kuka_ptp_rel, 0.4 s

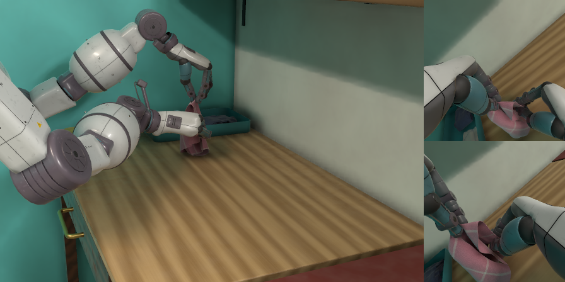R joints 44 0 -67 79 -34 -61 148, 722 287 100, 61 66 -44, 74 -67 1, 0, tips 18 52 153, 31 61 154, 6 64 154. L joints 31 16 1 106 14 -85 -2, 722 317 190, 8 7 -99, -100 6 -8, 0, tips 16 -50 153, 29 -60 153, 10 -66 157. Torso joints 552. Base. Camera 288 -1158 543, 30 91 -30, 95 -31 1

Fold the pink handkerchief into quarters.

R: PTP_REL {A1 -0.57, A2 1.54, A3 0.46, A4 2.92, A5 0.60, A6 -0.81, A7 -1.24}
R: GRIP(0.3)
L: PTP_REL {A1 -0.41, A2 -0.06, A3 -0.03, A4 -0.38, A5 -0.09, A6 0.79, A7 -0.07}
L: GRIP(20.1)
L: SET_thumb({thumb_x -4.5, thumb_y 55.3, thumb_z 19.0})
L: SET_index({index_x 2.1, index_y -38.5, index_z 11.6})
L: SET_middle({middle_x -0.6, middle_y -33.8, middle_z 7.9})
